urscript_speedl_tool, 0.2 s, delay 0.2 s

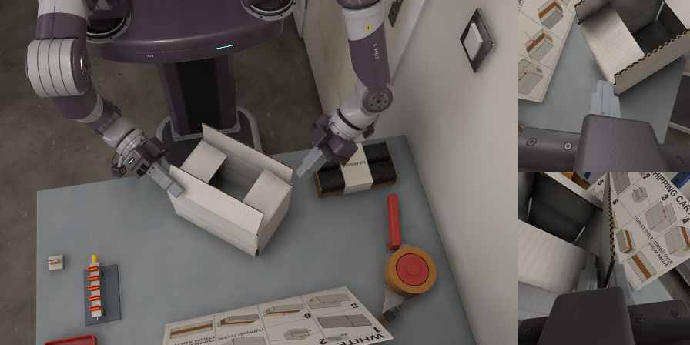R -159 1026 436, 73 29 -61, -29 -68 -67, 15. L 110 981 456, -53 75 -40, -35 24 91, 0. Base. Camera 1205, 1 91 42, 100 -1 0

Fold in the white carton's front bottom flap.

speedl(in_tool([0.000, 0.000, 0.000, 0.00, 0.00, 0.00]), a=5) # right
rq_move(235) # right
speedl(in_tool([0.001, 0.146, -0.005, 0.06, -0.11, -0.65]), a=5) # left
rq_move(255) # left
set_base([0.000, 0.000, 0.00])
